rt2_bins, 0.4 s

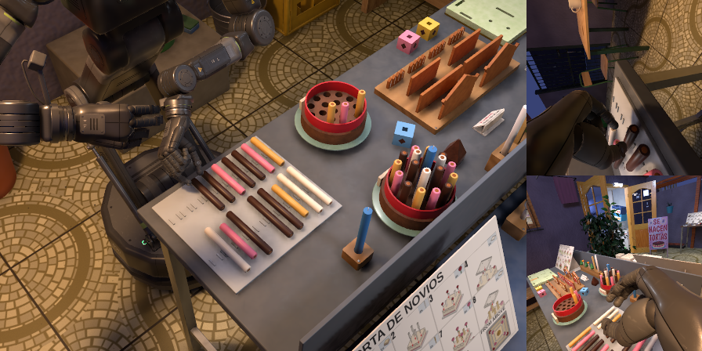R 410 -248 1157, -15 78 -61, 88 39 28, 24, tips 15 27 124, 23 66 126, 7 66 125, -10 40 66, -21 39 60. L 370 -145 846, 77 8 -64, -6 100 5, 11, tips 15 -29 124, 15 -66 125, 6 -43 74, -10 -41 66, -22 -39 59. Base. Camera 1104 -602 1932, -45 42 -79, 68 73 0

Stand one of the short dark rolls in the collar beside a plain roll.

0 128 128 128 128 128 128 192 128 128 128 128 128 128 128 128 128 128 128 128 128 128 128 128 127 128 129 128 129 225 128 128 128 128 128 128 128 128 128 128 128 128 128 128 128 128 128 128
